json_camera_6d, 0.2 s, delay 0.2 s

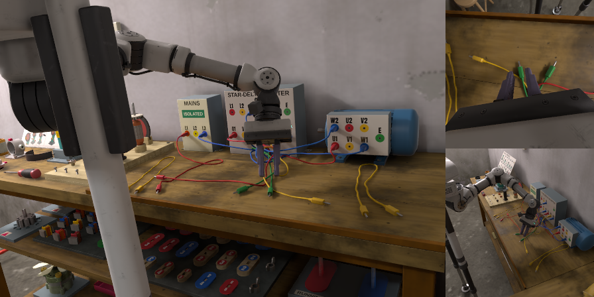R 109 54 866, 0 97 -24, -97 5 22, 24. Base. Camera 343, -11 -96 -26
{"arm": {"position": [0.109, 0.054, 0.866], "rotation": [-0.227, -0.234, -0.945, -0.974, 0.052, 0.221], "gripper": 0.024}, "base": [0.000, 0.000, 0.000]}

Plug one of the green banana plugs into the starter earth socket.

{"arm": {"position": [0.109, 0.080, 0.872], "rotation": [-0.226, -0.235, -0.945, -0.974, 0.052, 0.220], "gripper": 0.020}, "base": [0.000, 0.000, 0.000]}
